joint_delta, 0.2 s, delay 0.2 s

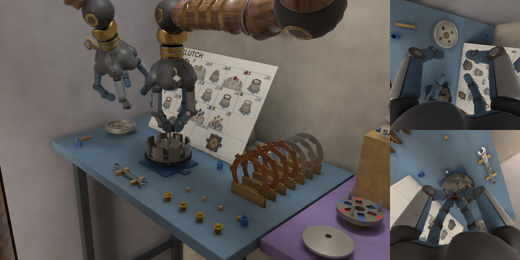R joints -2 61 -82 69 60 -87 -14, 644 189 945, -1 -1 -100, 10 100 -1, 15, tips 0 -18 177, 17 0 177, 0 17 176, -18 0 177. L joints 56 94 -130 106 44 -44 -65, 723 411 980, 46 11 -88, 69 58 43, 77, tips 0 48 179, 48 0 179, 0 -49 179, -49 0 179. Torso joints 516. Base. Camera -146 -354 1307, 80 48 -36, 52 -86 1

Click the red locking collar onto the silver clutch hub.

R462494524447484516584485t500509495i487500493m500486493r514500492 L500500500500500499501499t500500500i500500500m500500500r500500500 B500500500
